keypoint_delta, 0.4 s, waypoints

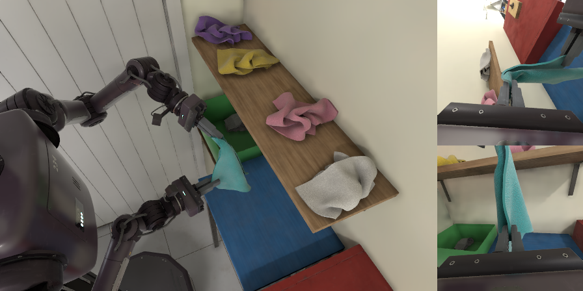R -46 747 436, 83 9 55, 56 1 -83, 5. L -31 592 485, 73 37 -57, -29 93 23, 3. Base. Camera 1800, -4 79 61, 100 5 0

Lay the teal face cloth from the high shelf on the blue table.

R501499496501501498496500506 L498502499503495502500504505 B500500500
